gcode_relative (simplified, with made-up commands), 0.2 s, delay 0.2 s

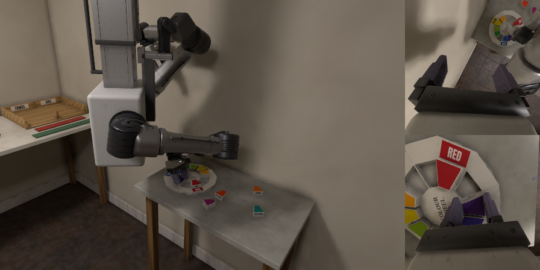R 235 52 822, 27 -28 -92, -73 -69 0, 44. L 130 374 1297, 50 -4 -87, -39 -90 -18, 94. Base. Camera 181 -1030 1534, 12 91 -41, 99 -11 5

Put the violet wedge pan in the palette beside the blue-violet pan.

T1 G91 G1 X0.0 Y0.0 Z0.0 A0.0 B0.0 C0.0 S58.7
